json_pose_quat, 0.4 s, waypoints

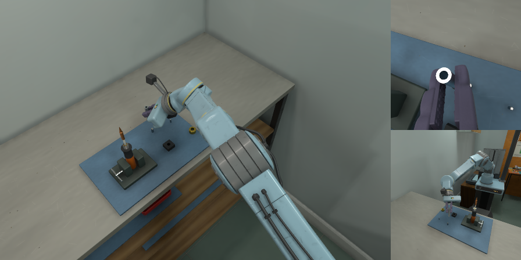R 845 -115 126, 72 38 -57, 47 -88 0, 11. Base. Camera 268 225 825, 46 -43 -78, -70 -71 -2
{"arm": {"position": [0.845, -0.115, 0.126], "rotation": [0.112, -0.861, -0.213, -0.449], "gripper": 0.011}, "base": [0.000, 0.000, 0.000]}

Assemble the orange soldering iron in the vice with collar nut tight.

{"arm": {"position": [0.793, -0.052, 0.267], "rotation": [0.154, -0.835, -0.299, -0.435], "gripper": 0.001}}
